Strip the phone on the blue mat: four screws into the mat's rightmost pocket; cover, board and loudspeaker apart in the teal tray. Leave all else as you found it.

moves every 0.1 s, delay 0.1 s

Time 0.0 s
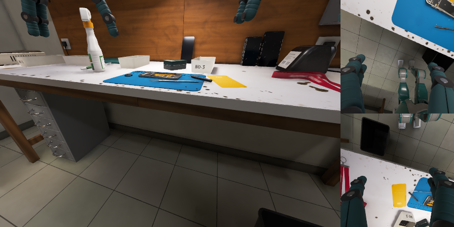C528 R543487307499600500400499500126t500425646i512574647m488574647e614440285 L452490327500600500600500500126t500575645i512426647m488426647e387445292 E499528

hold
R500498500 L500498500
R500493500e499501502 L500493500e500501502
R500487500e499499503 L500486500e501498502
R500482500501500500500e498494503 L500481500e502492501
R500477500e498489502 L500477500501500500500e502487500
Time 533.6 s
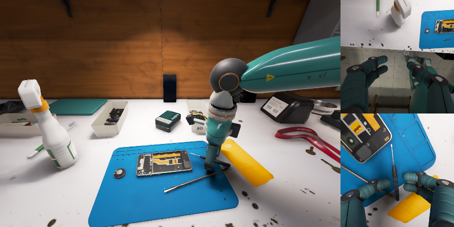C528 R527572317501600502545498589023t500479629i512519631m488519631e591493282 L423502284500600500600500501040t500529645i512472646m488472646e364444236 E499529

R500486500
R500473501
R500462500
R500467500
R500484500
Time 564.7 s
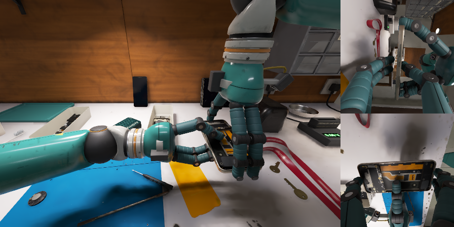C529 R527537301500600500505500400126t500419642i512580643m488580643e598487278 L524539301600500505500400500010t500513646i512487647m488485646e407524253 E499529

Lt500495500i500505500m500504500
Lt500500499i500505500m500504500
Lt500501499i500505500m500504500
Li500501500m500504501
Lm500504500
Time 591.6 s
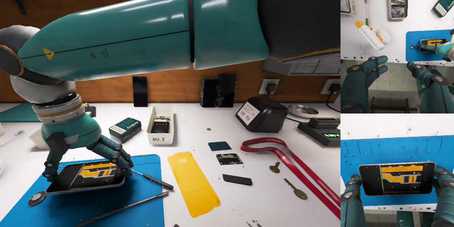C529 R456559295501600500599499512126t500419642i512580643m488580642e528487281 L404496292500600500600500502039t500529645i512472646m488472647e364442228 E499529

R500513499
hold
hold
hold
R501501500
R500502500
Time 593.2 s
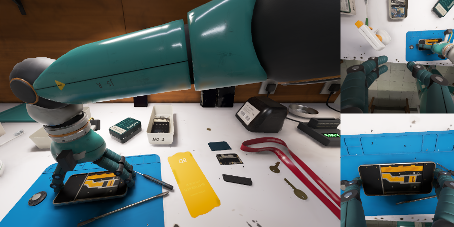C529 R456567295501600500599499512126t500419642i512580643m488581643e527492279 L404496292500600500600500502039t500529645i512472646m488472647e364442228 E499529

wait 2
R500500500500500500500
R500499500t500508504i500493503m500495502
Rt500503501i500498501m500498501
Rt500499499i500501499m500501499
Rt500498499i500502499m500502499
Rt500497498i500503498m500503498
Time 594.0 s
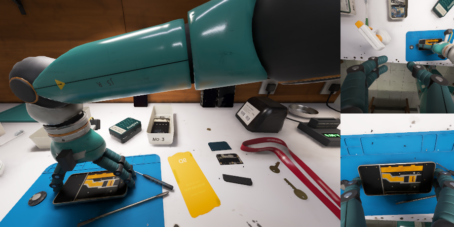C529 R456566295501600500599499512126t500418641i512581643m488581643e527492279 L404496292500600500600500502039t500529645i512472646m488472647e364442228 E499529

Rt500497498i500503498m500504498
Rm500503498
hold
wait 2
R500499500
R500491500
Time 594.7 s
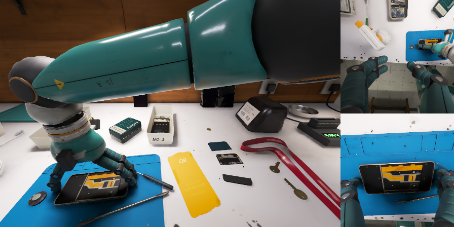C529 R456566295501600500599499512126t500414639i512585640m488585640e527492279 L404496292500600500600500502039t500529645i512472646m488472647e364442228 E499529

R500480500
R500467500
R500462500
R500474501
R500491500
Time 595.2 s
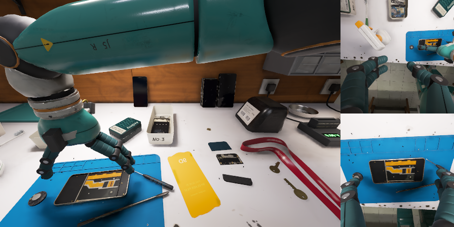C529 R456553295501600501599499512126t500414639i512585640m488585640e529485283 L404496292500600500600500502039t500529645i512472646m488472647e364442228 E499529

hold
R500500500
hold
Rt500501501i500499501m500498501
Rt500505503i500495503m500495503
Rt500508505i500492505m500491505
Rt500509506i500491506m500490506
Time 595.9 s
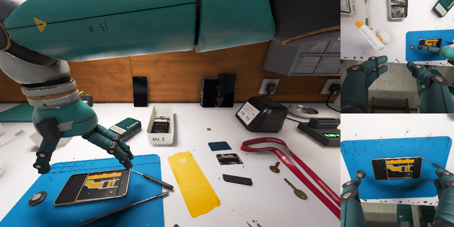C529 R456551295501600500599499512126t500417641i512582642m488583642e529484283 L404496292500600500600500502039t500529645i512472646m488472647e364442228 E499529

Ri500493504
Rt500504502
hold
hold
R509498502500508500500t500504500i500495500m500496500
R518496503500515500500t500512500i500488500m500488500
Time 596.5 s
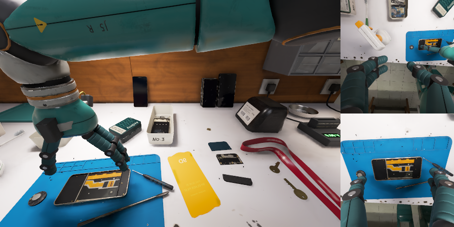C529 R456551295501600500599499512126t500425646i512574646m488574647e529484283 L404496292500600500600500502039t500529645i512472646m488472647e364442228 E499529

R524496505500518500500i500488500
R527497505500518500500t500510500i500489500m500489500
R530497506500518500500t500507500i500489500m500489500
R532497506499518500500t500506500i500489500m500489500
R534497507499518500500t500506500i500489500m500489500
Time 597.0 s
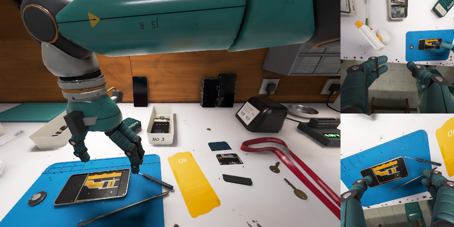C529 R469549298501600501598499481102t500439646i512558647m488558647e543484287 L404496292501600500600499502039t500529645i512472646m488472647e364442228 E499529

R536498507499518499500t500506499i500489498m500489499
R538499507499517499500t500507500i500488494m500489495
R540498507500517500500t500508500i500488489m500488490e538505499
R541498508500518500500t500509499i500489486m500488485
R541499508499518500500t500509495i500496493m500496493
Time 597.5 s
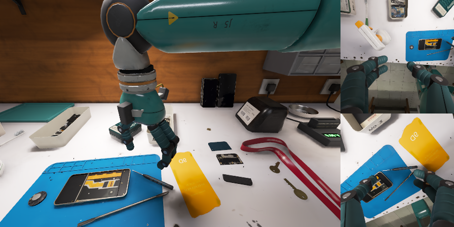C529 R489548302501600500586499450073t500449646i512539641m488540642e562486288 L404496292501600500600499502039t500529645i512472646m488472647e364442228 E499529

R540499508499518499500t500509491i500497494m500497493
R541500508500518499500t500509489m500499497
R540499508500517500500t500505493
R540500507499518500500t500503495
R539500507499518499500t500502496
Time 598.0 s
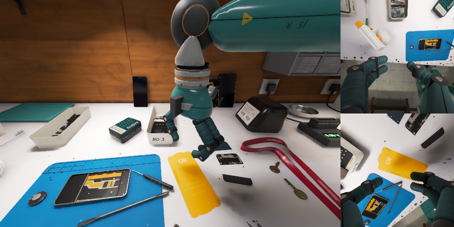C529 R511547306501600499564499424051t500464635i512532631m488532631e583486285 L404496292501600500600499502039t500529645i512472646m488472647e364442228 E499529

R537501507500518499500t500503498i500499500m500499499
R535501507500517500500t500502501i500497499m500497499
R533501507500517500500t500501499i500501500m500500499
R530501506500518500500t500501497i500501500m500501500
R528502506500518500500
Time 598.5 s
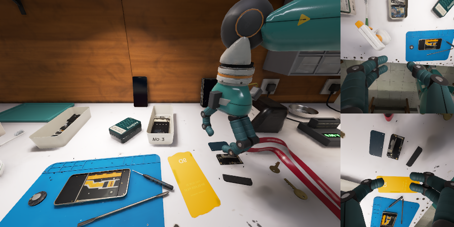C529 R531548310500600498536498407047t500466632i512530630m488531630e598485278 L404496292501600500600499502039t500529645i512472646m488472647e364442228 E499529

R525503505500518500500
R520503504500517500500
R512503502499510500500
hold
hold
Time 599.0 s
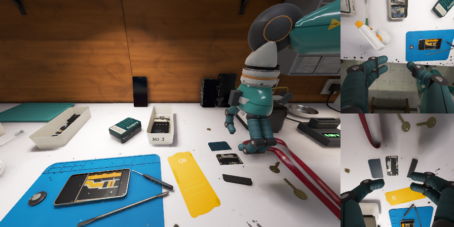C529 R543549312500600498507498400047t500467629i512532630m488532630e606485273 L404496292500600500600500502039t500529645i512472646m488472647e364442228 E499529

hold
hold
R500513503
R500526505501501499500
R501532506
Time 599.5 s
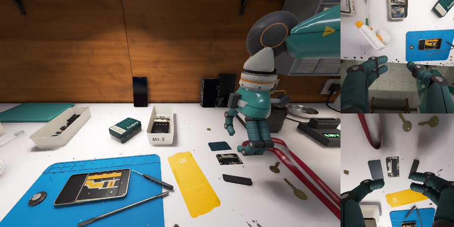C529 R543553313500600498507498400047t500467629i512532630m488532630e605486273 L404496292500600500600500502039t500529645i512472646m488472647e364442228 E499529

R500529506
R500525504
R500520501
R501511500
hold
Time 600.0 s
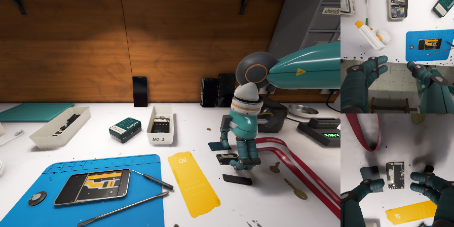C529 R543566315501600498506498400047t500467629i512532630m488532630e602493273 L404496292500600500600500502039t500529645i512472646m488472647e364442228 E499529

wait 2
R500501500
R500502500
R500504500
R500504500
R500504500
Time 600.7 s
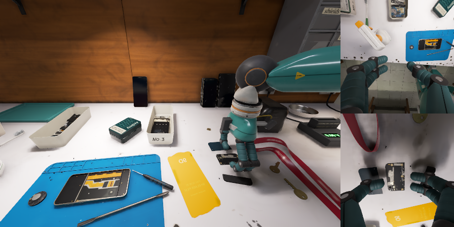C529 R543568315501600499506498400047t500467629i512532630m488532630e602494272 L404496292500600500600500502039t500529645i512472646m488472647e364442228 E499529

R500504500
R500504500
R499504500
R499504500
R500504500t500499501
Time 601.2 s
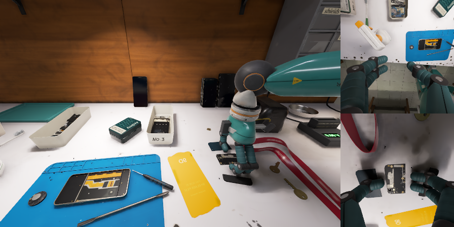C529 R543570315501600498506498400047t500467629i512532630m488532630e601495272 L404496292500600500600500502039t500529645i512472646m488472647e364442228 E499529

R500500500t500499501
hold
Rt500499501
Rt500499501
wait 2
Ri500499500m500499500
Rt500508500i500491500m500491500
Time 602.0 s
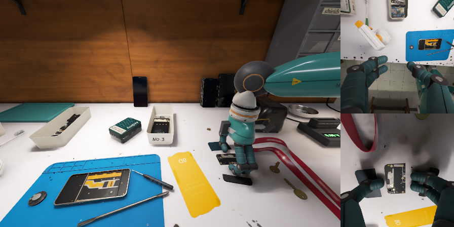C529 R543570315501600499506499400048t500467629i512532630m488532630e601495272 L404496292500600500600500502039t500529645i512472646m488472647e364442228 E499529

Rt500511500i500488500m500488500
Rt500507500
Rt500503500i500495500m500495500
Rt500499499i500499499m500500499
R501501500t500501499i500499499m500499499
hold
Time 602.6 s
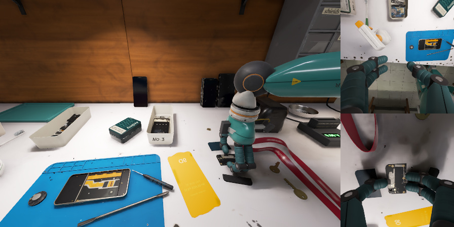C529 R543570315501600499506499400032t500473630i512523631m488523630e601495272 L404496292500600500600500502039t500529645i512472646m488472647e364442228 E499529

Rt500503499i500498499m500497499
R500501500
Rm500497500
hold
R500502499
Rm500497499
R500501500
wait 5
R500497500
R500493500
R499490500
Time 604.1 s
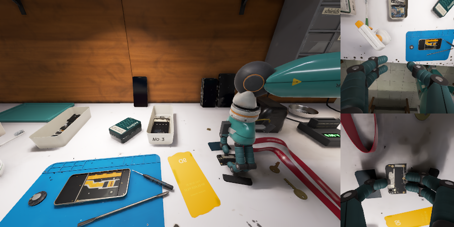C529 R543570315501600498506498400032t500473629i512523630m488523631e602495272 L404496292500600500600500502039t500529645i512472646m488472647e364442228 E499529

R499490500
R500493500
hold
hold
hold
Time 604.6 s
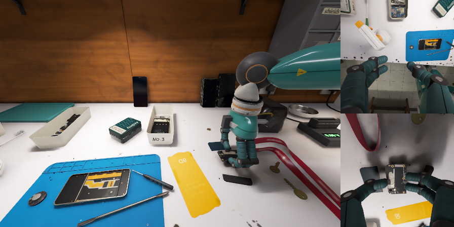C529 R543566315501600499506498400032t500473629i512523630m488523631e602493273 L404496292500600500600500502039t500529645i512472646m488472647e364442228 E499529

R491496510
R482492520
R474491527
R471494531
R470497533500499500500
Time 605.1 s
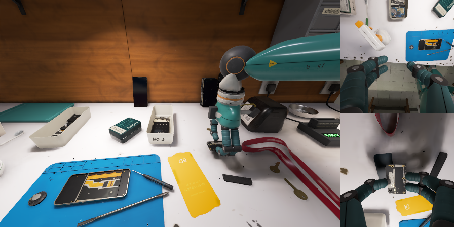C529 R534563324500600498506498400032t500473629i512523630m488523631e594492278 L404496292500600500600500502039t500529645i512472646m488472647e364442228 E499529

R470500532
R473503528
R479506523
R488510514
R496513505
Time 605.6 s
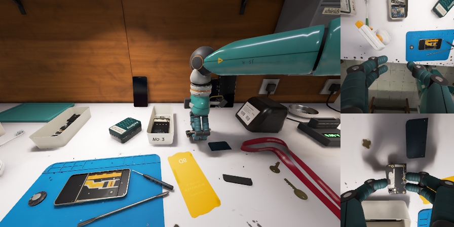C529 R521564338500600497507497400032t500473629i512523630m488523631e572492285 L404496292500600500600500502039t500529645i512472646m488472647e364442228 E499529

R500509500
hold
hold
hold
R500502500
R500503501
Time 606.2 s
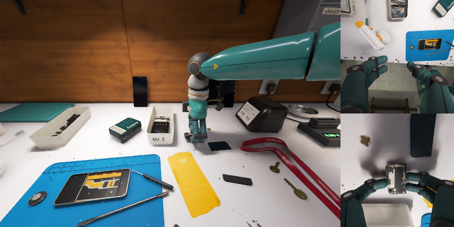C529 R520567339500600498507498400032t500473629i512523630m488523631e569493285 L404496292500600500600500502039t500529645i512472646m488472647e364442228 E499529

R500504500
R500504500
R500504500
R500504500
R500504500
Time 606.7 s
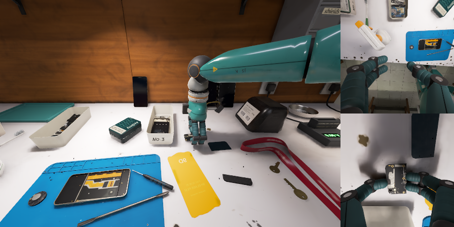C529 R520569339500600498507498400032t500473629i512523630m488523631e568494285 L404496292500600500600500502039t500529645i512472646m488472647e364442228 E499529

R500504500
R500500500
hold
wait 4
Ri500498500m500497498
Rt500501500i500499500m500499499
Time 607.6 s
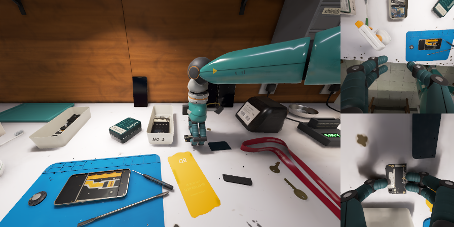C529 R520570339500600498507498400032t500474629i512523630m488523631e568494285 L404496292500600500600500502039t500529645i512472646m488472647e364442228 E499529

Rt500499500i500501500m500501500
Rt500498500i500502500m500502500
Rt500496500i500504500m500504500
Rt500495500i500505500m500505500
Rt500494501i500507500m500507500
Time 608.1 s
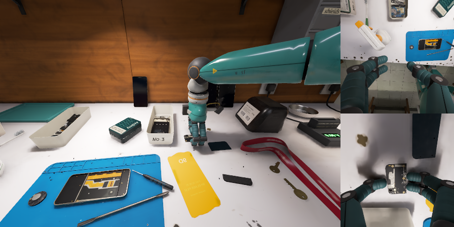C529 R520570339500600498507498400037t500471629i512525631m488525630e568494285 L404496292500600500600500502039t500529645i512472646m488472647e364442228 E499529

hold
Rm500504500
Rt500498501
Ri500501500
R500496500
R500490500t500499501
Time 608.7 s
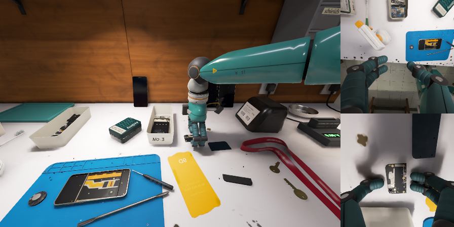C529 R520570339500600498507498400048t500467630i512532631m488532630e568494285 L404496292500600500600500502039t500529645i512472646m488472647e364442228 E499529

R500479500t500500499
R500468500t500501499
R500473500
R500488500
hold
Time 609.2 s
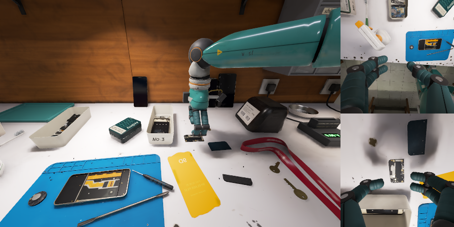C529 R520559339500600498507498400048t500467630i512532631m488532630e572489286 L404496292500600501600500502039t500529645i512472646m488472647e364442228 E499529

hold
R510499480500504500500t500501500i500498500m500498500
R520498460500507501500t500510500i500490500m500490500
R526499452499509501500t500501501i500499500m500499500
R525499452499509500500t500504499i500497499m500497499
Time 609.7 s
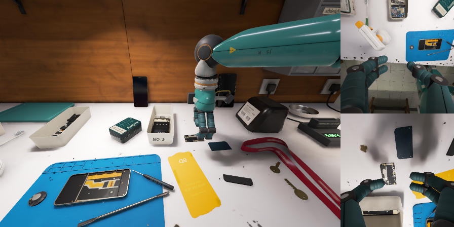C529 R525558331500600499502499400043t500469630i512529631m488529631e582490284 L404496292501600500600499502039t500529645i512472646m488472647e365442228 E499529

R524499453499509500500t500504500i500495500m500495500
R524498453499509500500i500495500m500495500
R524498452499509500500i500495500m500496500
R523499456499508500500t500503500m500497500
R514500473499505500500t500499499i500499500m500499500
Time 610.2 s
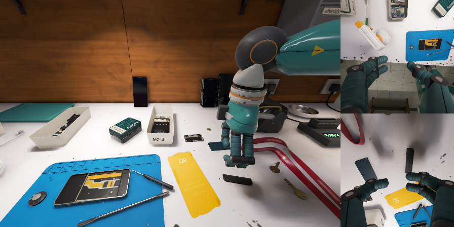C529 R538557306500600499485499401031t500475630i512523630m488523630e604491272 L404496292501600500600499502039t500529645i512472646m488472647e364442228 E499529

R505500490t500501499i500499500m500499500
R500500499t500500499i500499500m500499500
R500500501499500500500t500502499i500497499m500498499
Rt500501500i500499500m500499500
R500502500t500501501i500500501m500500501
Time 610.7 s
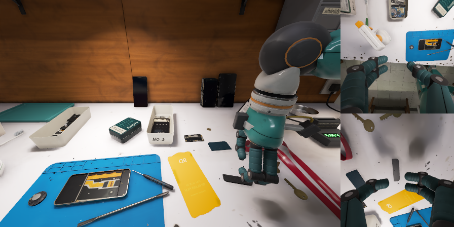C529 R541556299499600498480498402027t500477629i512521630m488521630e610491268 L404496292500600500600500502039t500529645i512472646m488472647e364442228 E499529

R500512500i500501501m500501501
R500523501
R500524501
R500519500
R501510500
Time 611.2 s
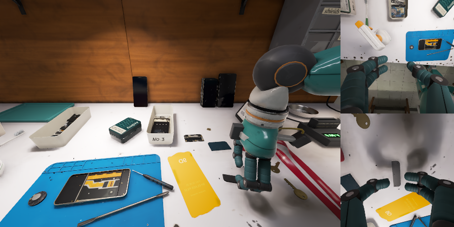C529 R541564299499600498480497402027t500477630i512521631m488521631e608494267 L404496292500600500600500502039t500529645i512472646m488472647e364442228 E499529

R500504500
hold
hold
hold
R500501499
R500503500
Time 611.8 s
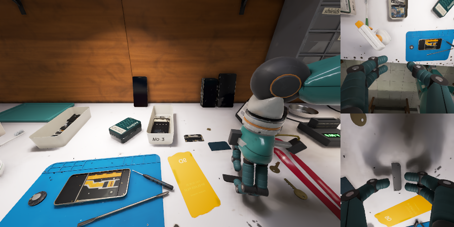C529 R541567299499600498480498402027t500477630i512521631m488522631e608496267 L404496292500600500600500502039t500529645i512472646m488472647e364442228 E499529

R500504500
R500504500
R500504500
R500504500
R500504500
